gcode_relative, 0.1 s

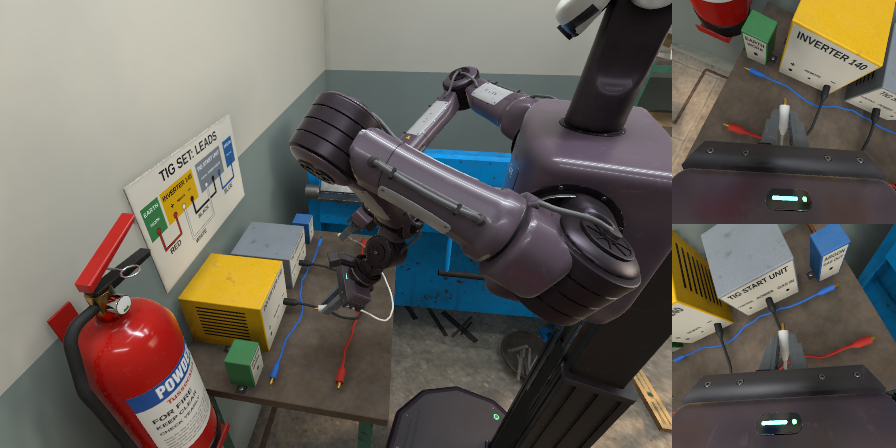R 498 -148 151, 58 11 -81, -5 -98 -17, 13. L 427 121 152, 55 20 -81, 50 -85 14, 13. Base. Camera 182 605 756, 34 -75 -57, -91 -41 -1

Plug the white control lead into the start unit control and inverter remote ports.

T1 G91 G1 X-4.2 Y12.2 Z2.1 A0.6 B-0.1 C3.8 S0.0
T2 G91 G1 X1.7 Y-7.5 Z1.8 A-0.4 B-0.5 C-3.4 S0.1
